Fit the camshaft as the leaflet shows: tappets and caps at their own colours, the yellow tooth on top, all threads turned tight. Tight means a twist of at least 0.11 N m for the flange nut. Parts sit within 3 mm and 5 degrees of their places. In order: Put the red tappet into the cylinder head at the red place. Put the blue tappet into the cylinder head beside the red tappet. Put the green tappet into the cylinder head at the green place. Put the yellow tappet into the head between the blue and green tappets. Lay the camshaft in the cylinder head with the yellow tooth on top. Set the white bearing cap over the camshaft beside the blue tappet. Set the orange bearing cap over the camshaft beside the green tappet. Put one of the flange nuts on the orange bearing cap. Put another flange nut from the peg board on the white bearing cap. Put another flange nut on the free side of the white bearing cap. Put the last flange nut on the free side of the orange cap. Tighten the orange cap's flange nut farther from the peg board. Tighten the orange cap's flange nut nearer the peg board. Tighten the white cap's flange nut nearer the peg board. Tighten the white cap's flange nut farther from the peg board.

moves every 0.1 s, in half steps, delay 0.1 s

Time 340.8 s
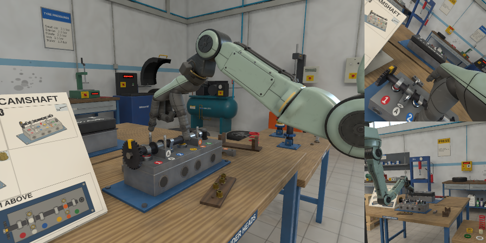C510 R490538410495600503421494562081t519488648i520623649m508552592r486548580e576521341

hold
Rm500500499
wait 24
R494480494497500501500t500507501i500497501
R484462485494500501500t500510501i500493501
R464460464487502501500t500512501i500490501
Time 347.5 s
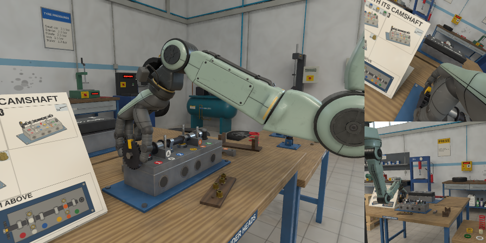C510 R469547386493598483423506564044t519512648i520598650m508553582r486549574e569520340

hold
R500500500504500505500i502480498m500500497r500501497
R500500500508500510500m500500497r500501497
R500500500508498510500
R500500500506498506500t500520498i502481498m500501498r500501498
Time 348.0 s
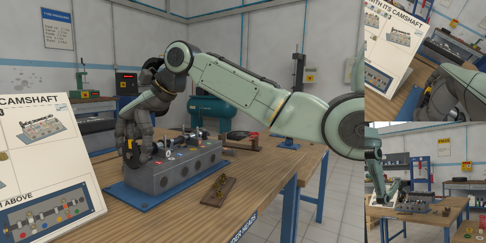C510 R469547386488598487423499564045t520512649i520598650m508553577r486550569e572521338

R500500500502500504500
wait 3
Rt500519498i502482498r500501499
hold
hold
Rt500510500i501491500
Rt500501500i500501500r500499501
Rt500499500
Ri500501500
hold
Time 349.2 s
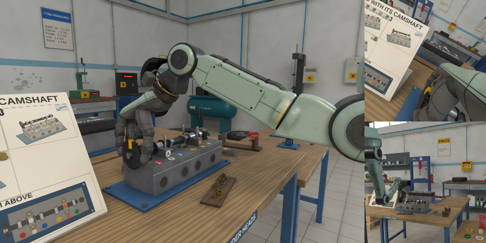C510 R469547386486598488423497564048t520509649i520600650m508554576r486551568e573521337

Rt500499500i500501500
Rt500496500i500505500m500500501
Rt500492500i500508500m500499506r500498505
Rt500494500i500507500m500500507r500497507
Rt500498500m500500507r500498508
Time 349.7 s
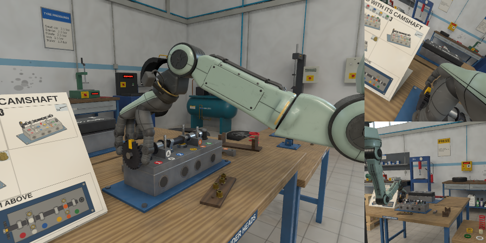C510 R469547386486598488423497564058t520503649i520607650m508553581r486549572e573521337

Rm500500507r500500506
Rm500499506r500500504
R502488501r500500503
R505468503
R506454506
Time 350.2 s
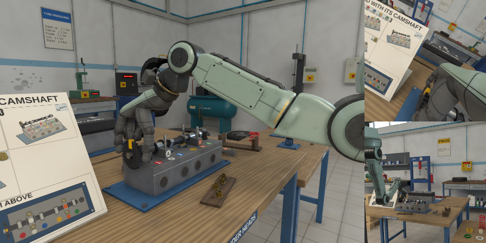C510 R469544387486598488423497564058t520503649i519608650m508552589r486548580e572521338

R506452506
R507462504
R505476503
R501488503
R500494500
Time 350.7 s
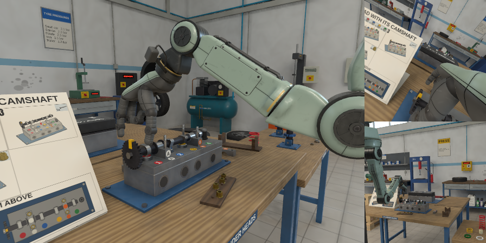C510 R470535388486598488423497564058t520503649i519608650m508552589r486548580e570520340

R500498500
hold
hold
hold
R497492512499502502500t500504500i500497500
R491484528495502504500t500508500i500494500
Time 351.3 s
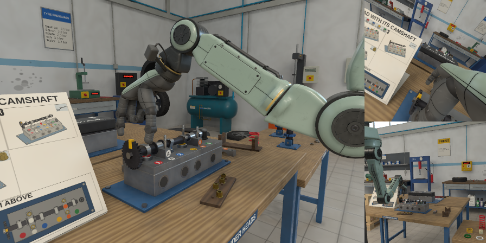C510 R470534389486598488423497564057t520504649i520608650m508552589r486548580e569520340

R482484553491504506500t500511500i500491500
R473488578487506508500t500511500i500490500
R470496593485508512500t500511500i500489500
R476506599485508512500t500510500i500489500
R482518601485506512500t500509500i500489500
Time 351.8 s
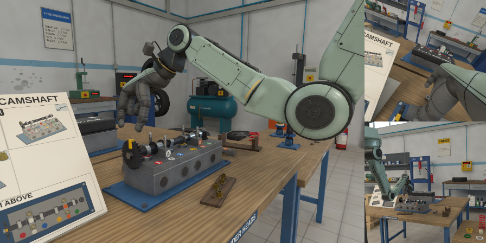C510 R463532409477594477427499568032t520521649i520592650m508552589r486548580e561515354

R488528598488506511500t500508500i500495500
R496546590492506509500t500502500i500495500
R505562580494506506500t500502500
R514576562498504503500i500496500
R517584543t500508498i501491498m500500498r500500498
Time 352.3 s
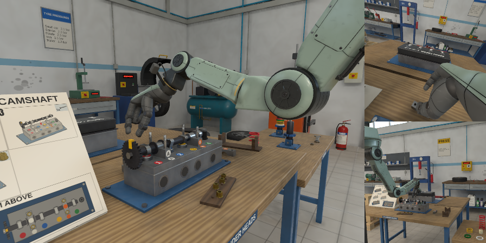C510 R463546432470590469430501571022t520527649i520584650m508552589r486548580e559509366

R516574520t500502500i500499500m500500501r500501500
R509556504m500500501r500500501
R502538497r500500501
R498520496
R498508496
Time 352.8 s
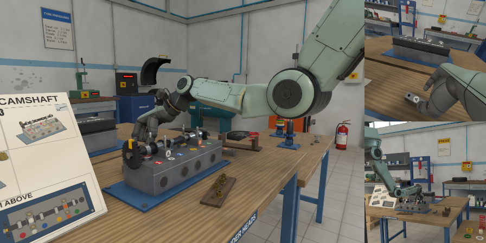C510 R465559435470590470430500571019t519529649i520583650m508552589r486548580e560510366

hold
hold
hold
hold
R493522493500504500500
R484540487500508500500
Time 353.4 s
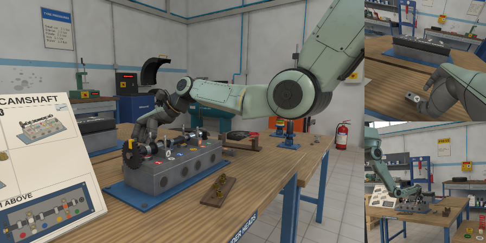C510 R464561434469590471431500572019t519529649i520583650m508552589r486548580e560510366

R484546485500510500500
R484540487500510500500
R493524493
R498506499
hold
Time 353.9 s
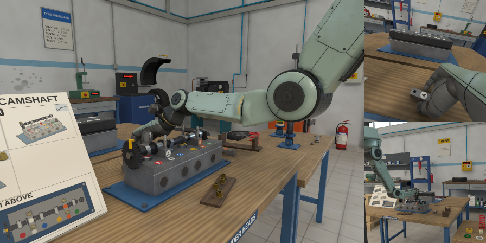C510 R461570431468590472435500576019t519529649i520583650m508552589r486548580e559510363

hold
Rt500504500i500496500
Rt500508500i501492500
Rt500510500i501489500
Rt500504500i501494500
hold
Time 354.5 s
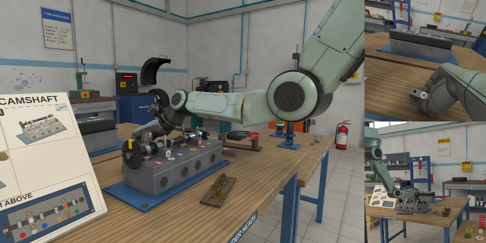C510 R461570431468590472435500576008t520536649i521575651m508552589r486548580e559511363

Rt500506498i501492497m500500499r500500499
Rt501514496i502486495m500500496r500500496
Rt502519494i503481493
R500488500500502500500t502519494m500500496r500500496
R501468498500504500500m500500496r500500497
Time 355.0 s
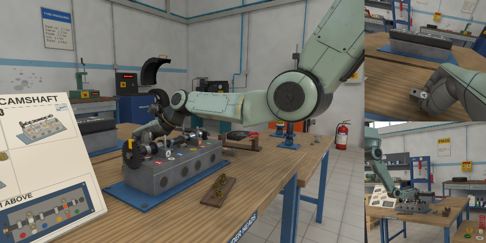C510 R461569431468590472436500576006t519537648i521573650m508552586r486548576e560511363

R504448493501512503500m500500496r500500497
R509436489501524503500i503482494m500500496r500501497
R515432481499532504500
R517430478499536504500m500500496r500501497
R519432474498536503500
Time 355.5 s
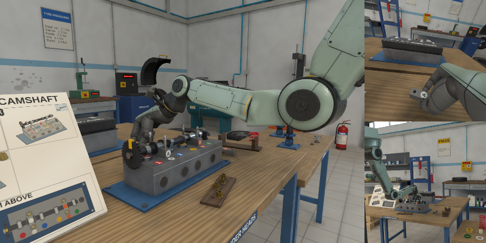C510 R463554429460589480452498588006t519538648i521573650m508553580r486549572e565516354

R523434472498536503500t503518495m500500497r500501497
R524438470498538503500m500501498
R525442466498538503500
R526444464497538501500m500501499r500501499
R526448464497536501500
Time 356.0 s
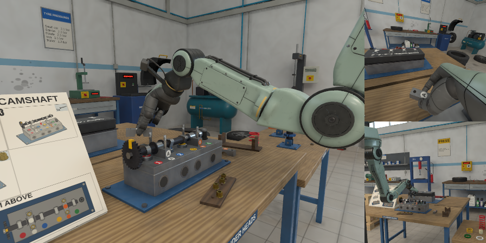C510 R469536421452588495487498599006t519538648i521573650m508554576r486551568e568519344

R526454464497536501500
R527460463497538498500
R525466462497538498500
R524472463497538498500
R523480465496538495500
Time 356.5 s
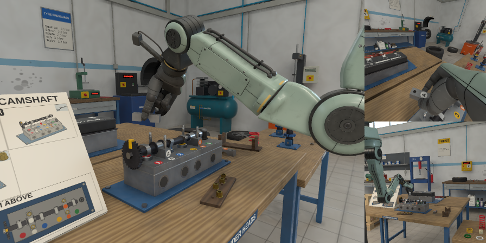C510 R477524412453587511523500597007t519538648i521573650m508554576r486551568e566519339

R521488468496536495500
R519500472496536495500
R518512473497538493500
R512524479497534493500
R507534486497524493500
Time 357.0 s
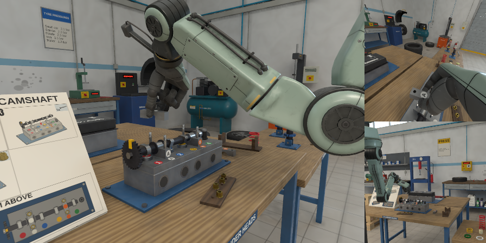C510 R483524404462589524556501583007t519538648i521573650m508554576r486551568e560518337

R503534492499514494500
R499524497499506497500
R500514500
R502508501
hold
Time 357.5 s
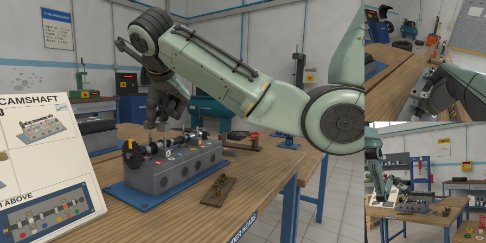C510 R484531403467590527563500577007t519538648i521573650m508554576r486551568e560518336

hold
hold
hold
R501502498500506500500
R502506497500510500500
R501510498500508500500t504518494i503482494
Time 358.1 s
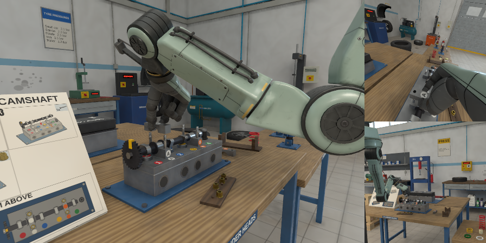C510 R484532403468591528566500575007t519538648i521573650m508554576r486551568e559518336

R500512500
R500516500
R500520500
R500524500
R500526500
